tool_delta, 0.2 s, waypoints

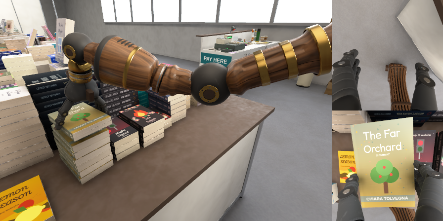R -280 287 516, -24 95 17, 65 3 76, 124, tips 0 -78 144, 23 63 147, 0 64 147, -23 64 147. L -243 379 -164, 0 100 0, 4 0 100, 126, tips 0 76 145, 23 -74 147, 0 -74 147, -23 -74 147. Camera 510, -1 46 89, 100 1 0

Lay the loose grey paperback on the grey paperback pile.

R524501513499504504485t500527508i500485502m500485502r500485502 L500500500
